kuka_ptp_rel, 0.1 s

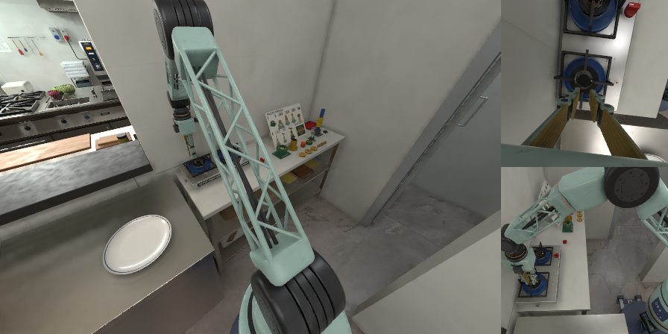R joints 21 46 83 0 50 84, 865 -322 166, 1 -1 -100, -96 27 -1, 26. Torso joints 177. Base. Camera 33 143 758, 48 -62 -62, -79 -62 0

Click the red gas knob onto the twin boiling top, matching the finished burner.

PTP_REL {A1 1.38, A2 -0.68, A3 0.87, A4 -0.08, A5 -0.29, A6 1.82}
GRIP(28.9)
